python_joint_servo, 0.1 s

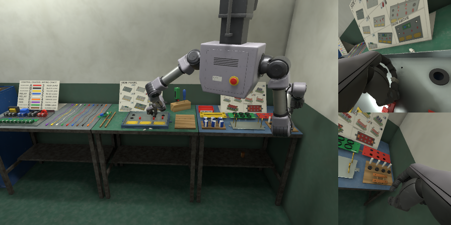R joints 3 11 124 9 -89 6, 460 -308 1006, 0 0 -100, 100 0 0, 3, tips 15 33 124, 22 60 126, 5 43 75, -11 40 66, -27 38 60. L joints -32 50 74 4 -41 100, 225 720 805, 2 4 -100, -26 -96 -4, 0, tips 14 -35 107, 22 -56 109, 5 -45 63, -12 -42 56, -28 -40 51. Torso joints 553. Base. Camera -1125 -357 1599, 76 51 -40, 55 -83 -1
right.servo_j([0.044, 0.197, 2.169, 0.158, -1.562, 0.112])
right.gripper.move(0.003)
right.move_thumb(0.015, 0.033, 0.124)
right.move_index(0.022, 0.060, 0.126)
right.move_middle(0.005, 0.043, 0.075)
right.move_ring(-0.011, 0.040, 0.066)
right.move_little(-0.027, 0.038, 0.060)
left.servo_j([-0.552, 0.868, 1.297, 0.065, -0.713, 1.744])
left.gripper.move(0.000)
left.move_thumb(0.014, -0.035, 0.107)
left.move_index(0.022, -0.056, 0.109)
left.move_middle(0.005, -0.045, 0.063)
left.move_ring(-0.012, -0.042, 0.056)
left.move_little(-0.028, -0.040, 0.051)
torso.move(0.553)
base.move(0.000, 0.000, 0.000)

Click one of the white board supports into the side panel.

right.servo_j([0.043, 0.209, 2.172, 0.167, -1.564, 0.118])
right.gripper.move(0.004)
right.move_thumb(0.016, 0.033, 0.125)
right.move_index(0.021, 0.060, 0.125)
right.move_middle(0.005, 0.043, 0.074)
right.move_ring(-0.011, 0.040, 0.067)
left.servo_j([-0.526, 0.831, 1.269, 0.044, -0.704, 1.725])
left.move_thumb(0.019, -0.054, 0.098)
left.move_index(0.021, -0.038, 0.097)
left.move_ring(-0.011, -0.041, 0.056)
left.move_little(-0.027, -0.040, 0.051)
torso.move(0.552)
